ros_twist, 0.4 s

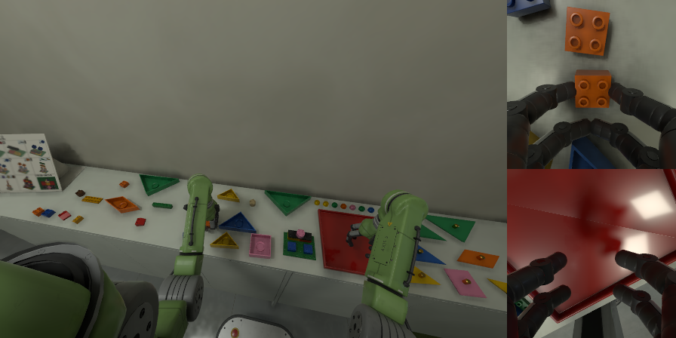R 439 -328 83, 0 0 -100, -53 -85 0, 44, tips 18 -30 146, 18 30 146, -18 29 146, -18 -29 146. L 455 267 21, 0 0 -100, 99 17 0, 26, tips 19 21 146, 18 -20 146, -18 -6 140, -18 6 141. Base. Camera 113 15 726, 71 13 -70, 18 -98 0

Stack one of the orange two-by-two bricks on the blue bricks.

right_twist: {linear: {x: 0.000, y: 0.000, z: 0.000}, angular: {x: 0.00, y: 0.00, z: 0.00}}
right_gripper: {position: 0.044}
right_thumb: {thumb_x: 0.000, thumb_y: 0.000, thumb_z: 0.000}
right_index: {index_x: 0.000, index_y: 0.000, index_z: 0.000}
right_middle: {middle_x: 0.000, middle_y: 0.000, middle_z: 0.000}
right_ring: {ring_x: 0.000, ring_y: 0.000, ring_z: 0.000}
left_twist: {linear: {x: -0.001, y: 0.002, z: 0.006}, angular: {x: 0.00, y: 0.00, z: 0.00}}
left_gripper: {position: 0.010}
left_thumb: {thumb_x: 0.000, thumb_y: -0.015, thumb_z: -0.008}
left_index: {index_x: 0.000, index_y: 0.015, index_z: -0.007}
left_middle: {middle_x: 0.000, middle_y: 0.010, middle_z: -0.003}
left_ring: {ring_x: 0.000, ring_y: -0.008, ring_z: -0.004}
cmd_vel: {linear: {x: 0.000, y: 0.000}, angular: {z: 0.000}}
